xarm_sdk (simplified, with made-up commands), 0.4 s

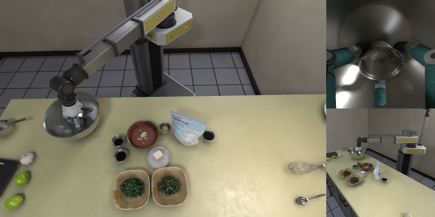R 230 -825 28, 4 -19 -98, 16 -97 20, 43, tips 0 -28 146, 25 15 146, -27 15 146. Camera 855 -802 787, -41 38 -83, 71 71 -2
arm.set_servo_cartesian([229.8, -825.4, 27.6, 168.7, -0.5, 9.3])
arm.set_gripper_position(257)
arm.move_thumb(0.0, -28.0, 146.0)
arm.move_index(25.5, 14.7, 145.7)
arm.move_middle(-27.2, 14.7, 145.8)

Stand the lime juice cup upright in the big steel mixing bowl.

arm.set_servo_cartesian([229.8, -825.4, 27.7, 168.6, -0.6, 9.3])
arm.set_gripper_position(258)
arm.move_thumb(0.0, -29.0, 146.0)
arm.move_index(26.5, 14.7, 145.7)
arm.move_middle(-28.3, 14.8, 145.8)
